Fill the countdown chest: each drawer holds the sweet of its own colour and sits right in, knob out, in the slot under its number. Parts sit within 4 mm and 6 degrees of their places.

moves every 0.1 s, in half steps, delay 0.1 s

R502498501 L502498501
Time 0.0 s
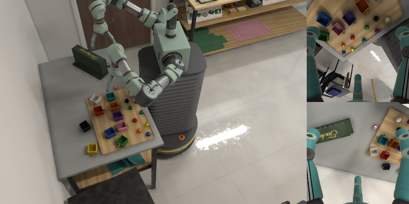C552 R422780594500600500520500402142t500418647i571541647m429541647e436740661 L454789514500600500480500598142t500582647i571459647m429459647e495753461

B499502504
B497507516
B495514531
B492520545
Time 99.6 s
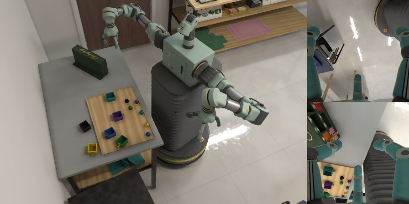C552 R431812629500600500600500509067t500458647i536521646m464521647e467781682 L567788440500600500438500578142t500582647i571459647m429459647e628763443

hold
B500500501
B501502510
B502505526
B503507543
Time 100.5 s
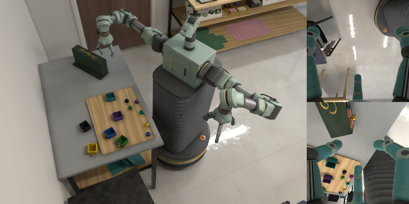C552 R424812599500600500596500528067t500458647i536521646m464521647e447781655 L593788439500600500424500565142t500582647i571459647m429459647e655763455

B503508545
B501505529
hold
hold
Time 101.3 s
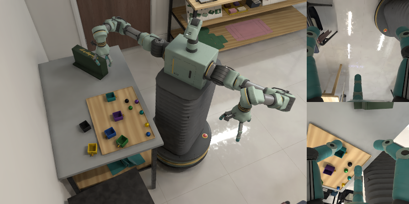C552 R422812581500600500592500539067t500458647i536521646m464521647e441781642 L609788441500600500417500556142t500582647i571459647m429459647e666763462

hold
hold
R501498502
hold
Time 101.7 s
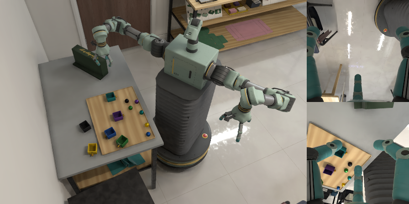C552 R423812581500600500592500539067t500458647i536521646m464521647e441781642 L609788441500600500417500556142t500582647i571459647m429459647e666763462

hold
hold
R515510481500480500500t500495500i505503501m495502500
R530524460502458499500t500492500i507504501m493503500
R545538439502436501500i506503500
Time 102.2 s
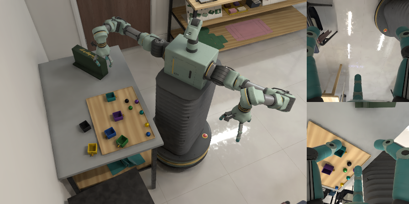C552 R425814578500600501587500549075t500454647i540523647m461523647e439781641 L609788441500600500417500556142t500582647i571459647m429459647e666763462

R552546428502426501500
R556550421502420501500
R555552419502418499500
R556552421502416499500
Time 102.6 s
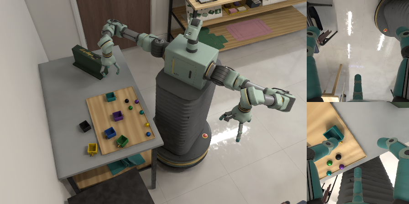C552 R434823564498600503555499584082t500450647i543524647m458524647e433780630 L609788441500600500417500556142t500582647i571459647m429459647e666763462

R556550421502418501500
R556550421501418502500
R558550420501418502500e462506401
R556550421501418502500e465510396
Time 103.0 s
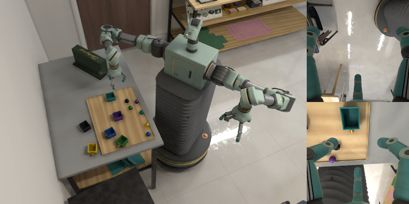C552 R444833549496600503506497600082t500450647i543524647m458524647e425782614 L609788441500600500417500556142t500582647i571459647m429459647e666763462

R556550421501418502500e469510388
R556552421499418502500
R557550423499418502500
R555550425499420502500
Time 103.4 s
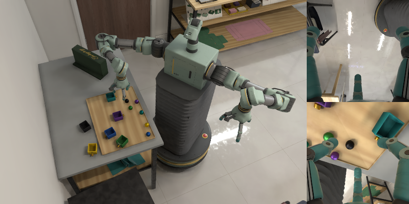C552 R454842534493600501455496589082t500450647i543524647m458524647e421784594 L609788441500600500417500556142t500582647i571459647m429459647e666763462

R551550431499426502500
R538548445499442502500
R527544463498460501500
R513528481498478501500
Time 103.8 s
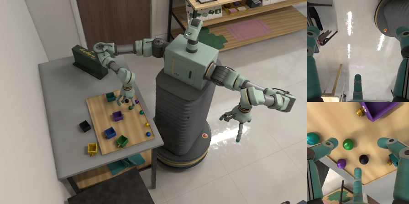C552 R462851523492600498424495565082t500450647i543524647m458524647e421788578 L609788441500600500417500556142t500582647i571459647m429459647e666763462

hold
hold
R501498502
hold
hold
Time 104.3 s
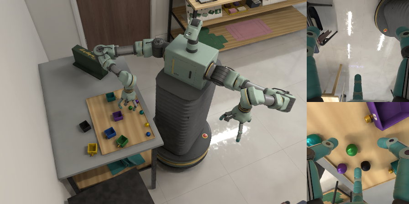C552 R462853522492600497422495562082t500450647i543524647m458524647e421789577 L609788441500600500417500556142t500582647i571459647m429459647e666763462

hold
hold
R499498504
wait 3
R501512502t500504500i496498500m504498500
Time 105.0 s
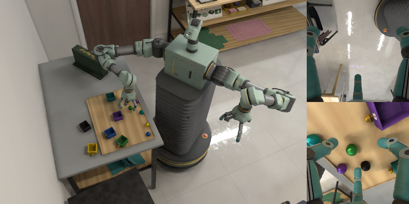C552 R462853523492600497422496562082t500450647i543524647m458524647e421789577 L609788441500600500417500556142t500582647i571459647m429459647e666763462

R501526502t500512500i489494500m510494500
R501534502t500512500m510494500
R501528502t500512500i489494500m511494500
R500516500t500513500i489494500m511494500
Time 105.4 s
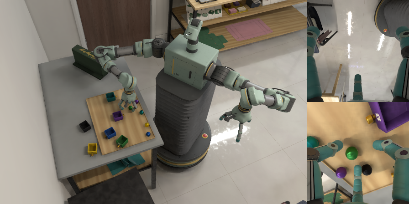C552 R462858523492600497422495562059t500463647i532519647m468519647e421792577 L609788441500600500417500556142t500582647i571459647m429459647e666763462

Rt500513500i489494500m512493500
Rt500513500i489494500m512493500
Rt500513500i489494500m512493500
Rt500502499i498499499m503498498
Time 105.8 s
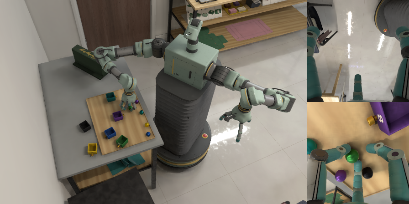C552 R462859522492600497422495562030t500478648i520512647m480513648e421793577 L609788441500600500417500556142t500582647i571459647m429459647e666763462

R499494502t500503497i496498497m506495496
R498478494500498500500t500504497i497498497m506493495
R496458480500494500500t500508498i495497498m507492497
R494450443500486500500t500508498
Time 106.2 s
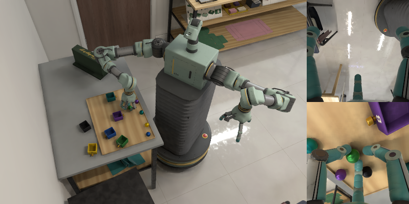C552 R462856521492600497421495561026t500477647i515509644m481513646e421791576 L609788441500600500417500556142t500582647i571459647m429459647e666763462

R491454405500476500500
R488466374499470498500
R486476360499466498500
R485482358499466498500
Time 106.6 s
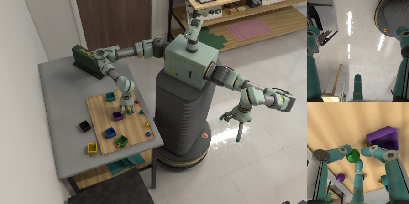C552 R460850501494600496412496547024t500478647i513508644m481513647e424786561 L609788441500600500417500556142t500582647i571459647m429459647e666763462

R485484358500464500500
R484484359498464501500m506491496
R484484359498464501500
R486488369498468501500
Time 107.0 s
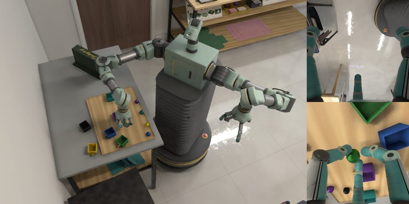C552 R457847474495600495404496526024t500478647i513508644m481513647e431782541 L609788441500600500417500556142t500582647i571459647m429459647e667763462

R488496383500472500500
R490512417498480501500
R492522452498488501500m505490497
R495520483498494501500
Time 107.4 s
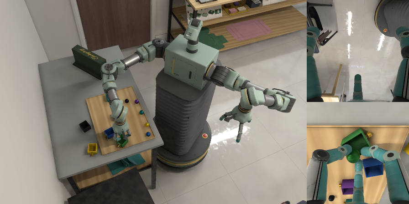C552 R456849457496600495401496513024t500478647i513508644m481513647e440782528 L609788440500600500417500556142t500582647i571459647m429459647e667763462

hold
hold
hold
hold
R501500504t500504499m503495499
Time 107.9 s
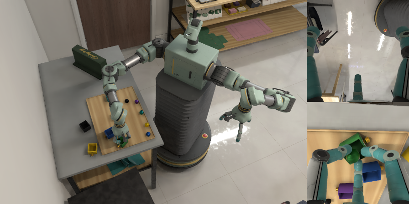C552 R455850456496600495401496511024t500478647i513508644m481513647e440783527 L609788441500600500417500556142t500582647i571459647m429459647e667763462

R501502504t500501500m501500500
R501502504t500498500i501501500m499501500
Rt500497499i503502500m498501499
R501496504t500496499i504502500m496501499
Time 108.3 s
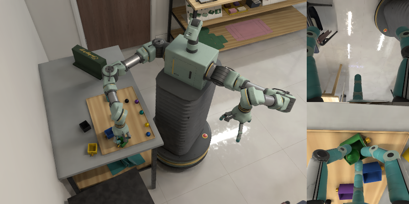C552 R456851456496600495401496512027t500476647i514508644m480514648e440784528 L609788441500600500417500556142t500582647i571459647m429459647e667763462

Rt500493499i509505501m493503499
Rt500486500i516509502m487506500
Rt500480500i522513502m482509500
Rt500476500i526515502m479511500
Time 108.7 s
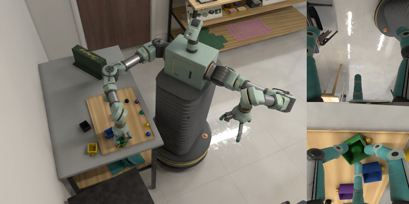C552 R456851456496600495401496511050t500465647i525515645m470518647e440784528 L609788441500600500417500556142t500582647i571459647m429459647e667763462

Rt500480500i521512501m482510500
Rt500488500
hold
R501496504t500497500i504502500m497502500
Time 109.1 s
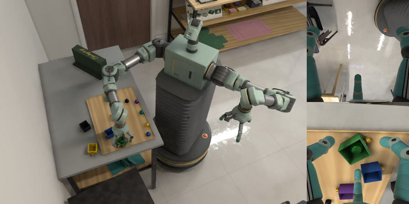C552 R456851456496600495401496512098t500442647i549528647m451529647e440784528 L609788441500600500417500556142t500582647i571459647m429459647e667763462

R506494515505500494500t500497500i504502500m497502500
R515490529510500491500
R523488543517500487500
R528486552520500484500
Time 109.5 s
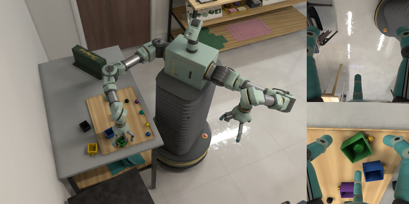C552 R458850459499600498401499511105t500439647i552530647m448531647e440783529 L609788441500600500417500556142t500582647i571459647m429459647e667763462

R527486550520500484500
R523490543517500487500
R514502527512500492500
R506516513
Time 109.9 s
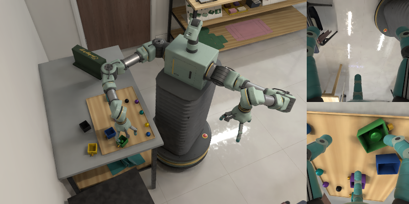C552 R462848468508599510401507512106t500439647i553530647m447531647e439782530 L609788441500600500417500556142t500582647i571459647m429459647e667763462

R501522504
R501520504
hold
R504504507
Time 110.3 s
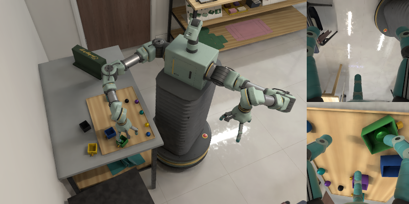C552 R463852469509599512401507512106t500439647i553530647m447531647e439784529 L609788441500600500417500556142t500582647i571459647m429459647e667763462

R506498507
R508498506
hold
R501496504
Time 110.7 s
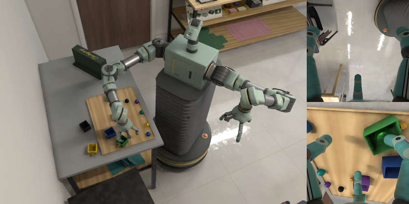C552 R464852469509599512401507512106t500439647i553531647m447531647e439784529 L609788441500600500417500556142t500582647i571459647m429459647e667763462

R501486504
R499474502
R494470493498500501500
R487476485496500501500
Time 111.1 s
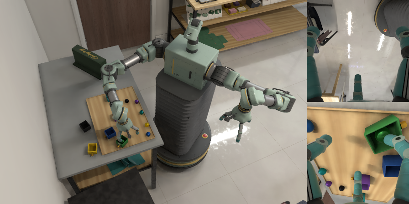C552 R464850469509599512401507512106t500439647i553531647m447531647e439782529 L609788441500600500417500556142t500582647i571459647m429459647e667763462

R479486473495500504500
R470496463493500504500
R466504456493500506500
R463506452493498506500
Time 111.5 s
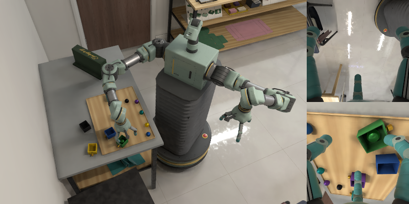C552 R460848463507599509401506512106t500439647i553531647m447531647e441781526 L609788441500600500417500556142t500582647i571459647m429459647e667763462

R466506454493498506500
R467504458491500505500
R473502464493500504500
R479502473493500504500
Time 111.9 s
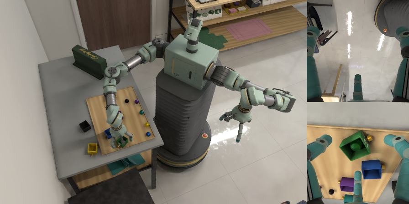C552 R454850454504600505401503511106t500439647i553531647m447531647e446782521 L609788441500600500417500556142t500582647i571459647m429459647e667763462

R487500485
hold
hold
hold
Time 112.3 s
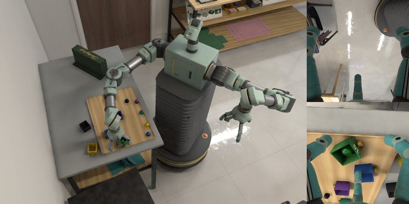C552 R451850451502600503401502511106t500439647i553531647m447531647e447782520 L609788441500600500417500556142t500582647i571459647m429459647e667763462

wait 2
R501508502505500496500t500511500i493496500m506496500
R498522501510500493500t500515500i490494500m509495500
R498532501516500489500t500512500i490494500m509495500
R498534501516500489500t500505500i490494500m509495500
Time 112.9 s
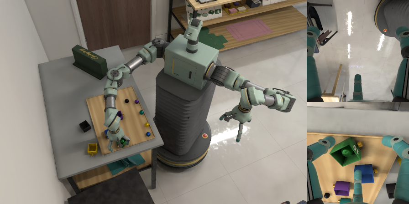C552 R451852451505600507401504511088t500451647i546527647m454527647e451785517 L609788441500600500417500556142t500582647i571459647m429459647e667763462

R501526502512500492500i490494500m510494500
R501514504507500494500t500503500i490494500m510494500
R501504504503500497500t500511500i489494500m510494500
Rt500512500i489494500m511493500
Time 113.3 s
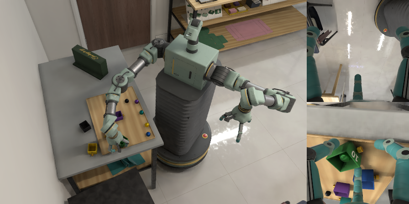C552 R451857451510599514401509511068t500455647i535520647m464521647e456788512 L609788441500600500417500556142t500582647i571459647m429459647e667763462

Rt500513500i494497500m510494500
Rt500506500i495497500m501499499
R501498504t500503499i497498499m505496498
Rt500505498i494496498m510493496
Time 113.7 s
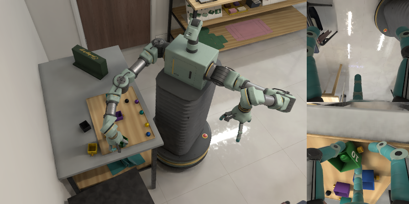C552 R451857451510598514401509511052t500465648i526515647m469519648e457788512 L609788441500600500417500556142t500582647i571459647m429459647e667763462

Rt500506497i493496497m512491496
R501494504t500507498
R502472506m508491497
R499444511500502500500m507490497
